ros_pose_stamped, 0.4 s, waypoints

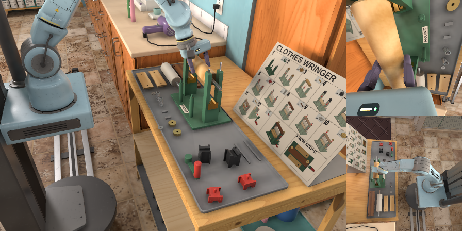R 565 -114 180, 25 -21 -95, -97 1 -26, 49. Base. Camera 176 -967 644, 28 76 -58, 94 -34 1
pose: {position: {x: 0.5650, y: -0.1137, z: 0.1798}, orientation: {x: -0.685, y: 0.710, z: -0.163, w: 0.019}}
gripper: {position: 0.0491}
base: {forward: 0.0000, left: 0.0000, turn_left: 0.000}

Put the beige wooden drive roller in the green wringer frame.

pose: {position: {x: 0.5643, y: -0.1133, z: 0.1313}, orientation: {x: -0.684, y: 0.710, z: -0.165, w: 0.020}}
gripper: {position: 0.0393}
base: {forward: 0.0000, left: 0.0002, turn_left: 0.000}
